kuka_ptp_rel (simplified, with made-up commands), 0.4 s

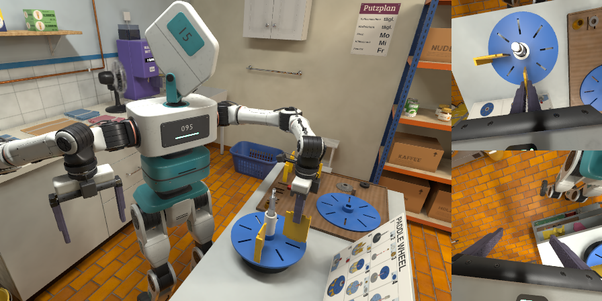R joints 114 84 -90 121 -75 109 -140, 328 -383 260, 0 0 -100, 0 100 0, 128. L joints 97 26 -91 68 95 -94 68, 571 169 195, 0 0 -100, -42 91 0, 5. Torso joints 388. Base. Camera 974 -443 768, -72 54 -44, 59 80 3

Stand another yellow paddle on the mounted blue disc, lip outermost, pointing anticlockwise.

R: PTP_REL {A1 0.01, A2 0.05, A3 0.01, A4 0.04, A5 0.00, A6 0.00, A7 -0.02}
L: PTP_REL {A1 -2.48, A2 0.22, A3 -0.43, A4 0.64, A5 -1.52, A6 2.19, A7 0.75}
L: GRIP(0.3)
